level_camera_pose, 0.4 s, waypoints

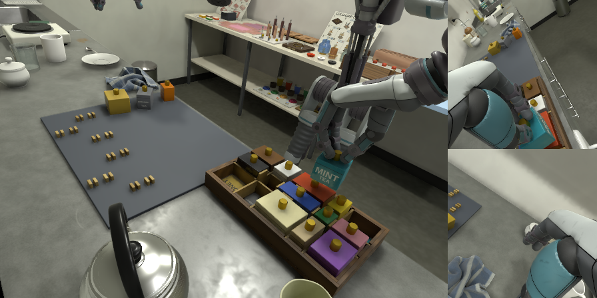R -342 178 1085, 0 100 0, -76 0 -64, 119, tips 21 -14 152, 30 130 154, 6 130 155. L 245 277 432, -3 100 0, 73 2 -69, 6, tips 21 -44 153, 34 -71 155, 9 -70 155. Base. Camera 1339, 6 56 82, 99 -10 0
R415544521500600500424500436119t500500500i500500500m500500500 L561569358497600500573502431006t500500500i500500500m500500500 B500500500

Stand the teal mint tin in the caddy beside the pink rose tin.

L576574340499600500560501420000t500491497i499504499m499504498
